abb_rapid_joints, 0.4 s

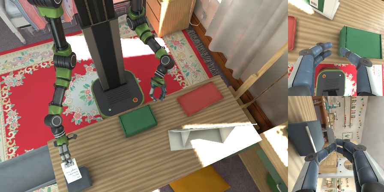R joints 32 9 69 37 -41 -53, 656 -445 1011, 100 0 -4, 4 0 100, 0, tips 0 -6 144, 12 6 146, -12 5 146. L joints 9 -13 104 60 -72 60, 505 161 998, 59 -18 -79, -1 -98 21, 19, tips 0 19 146, 12 -18 146, -12 -18 146. Torso joints 815. Base. Camera 961 -149 2198, -38 18 -91, 40 92 1
T_ROB_R: MoveAbsJ [32.3,8.6,68.9,37.3,-40.7,-53.1], vmax, fine, tool0;
T_ROB_R: g_MoveTo 0.0;
T_ROB_R: Set_thumb [0.0,-6.0,143.6];
T_ROB_R: Set_index [11.5,5.6,145.5];
T_ROB_R: Set_middle [-11.5,5.3,145.7];
T_ROB_L: MoveAbsJ [9.5,-12.8,103.6,60.1,-72.2,59.8], vmax, fine, tool0;
T_ROB_L: g_MoveTo 19.3;
T_ROB_L: Set_thumb [0.0,18.6,145.6];
T_ROB_L: Set_index [11.5,-17.5,146.0];
T_ROB_L: Set_middle [-11.5,-18.1,146.3];
Set_torso [815.1];
Set_base [0.0,0.0,0.0];

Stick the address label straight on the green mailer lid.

T_ROB_R: MoveAbsJ [28.7,4.1,74.7,33.4,-39.9,-47.2], vmax, fine, tool0;
T_ROB_R: Set_thumb [0.0,15.1,131.4];
T_ROB_R: Set_index [11.5,-11.4,136.5];
T_ROB_R: Set_middle [-11.5,-12.0,137.2];
T_ROB_L: MoveAbsJ [9.2,-12.1,103.0,60.3,-72.4,60.8], vmax, fine, tool0;
T_ROB_L: Set_thumb [0.0,18.9,145.7];
T_ROB_L: Set_index [11.5,-17.3,146.0];
T_ROB_L: Set_middle [-11.5,-18.5,146.4];
Set_base [-0.1,-0.1,0.0];
